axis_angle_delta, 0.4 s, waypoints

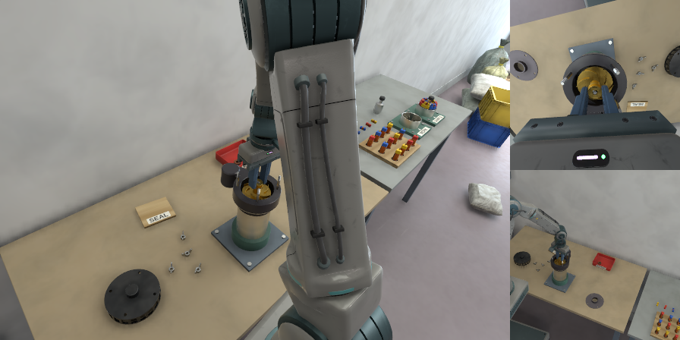R 388 -248 1014, 0 1 -100, 19 98 1, 24. Base. Camera 65 210 1529, 45 -61 -65, -75 -66 10

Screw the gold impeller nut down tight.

position: 0.0 -0.1 0.0; rotation: 0.00 -0.05 -1.00 3.7; gripper: 0.0
base: 0.0 0.0 0.0
